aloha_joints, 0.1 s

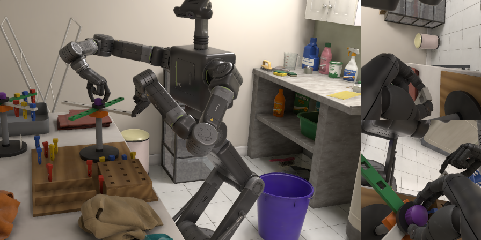R joints 103 33 -97 81 136 -94 -94, 425 -128 1065, 0 -1 -100, -80 60 0, 29, tips 15 27 125, 24 70 126, 7 72 126, -10 40 66, -21 39 59. L joints 51 33 -41 123 100 -85 -81, 320 23 1033, 33 -48 -82, 83 56 0, 8, tips 16 -31 124, 16 -63 125, 7 -45 62, -10 -43 56, -22 -42 51. Torso joints 319. Base. Camera 1042 1523 1542, -51 -81 -30, -85 52 4
[0.895, 0.577, -0.714, 2.146, 1.741, -1.476, -1.407, 0.09, 0.016, -0.031, 0.124, 0.016, -0.063, 0.125, 0.007, -0.045, 0.062, -0.010, -0.043, 0.056, -0.022, -0.042, 0.051, 1.795, 0.582, -1.695, 1.418, 2.377, -1.645, -1.640, 0.31, 0.015, 0.027, 0.125, 0.024, 0.070, 0.126, 0.007, 0.072, 0.126, -0.010, 0.040, 0.066, -0.021, 0.039, 0.059, 0.319, 0.000, 0.000, 0.000]

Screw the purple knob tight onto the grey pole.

[0.897, 0.577, -0.713, 2.146, 1.743, -1.477, -1.405, 0.00, 0.017, -0.041, 0.121, 0.017, -0.052, 0.122, 0.007, -0.045, 0.062, -0.010, -0.044, 0.056, -0.022, -0.042, 0.051, 1.839, 0.734, -1.732, 1.591, 2.356, -1.342, -1.244, 0.13, 0.016, 0.040, 0.121, 0.023, 0.060, 0.123, 0.006, 0.064, 0.123, -0.010, 0.040, 0.063, -0.021, 0.039, 0.057, 0.318, 0.000, 0.000, 0.000]
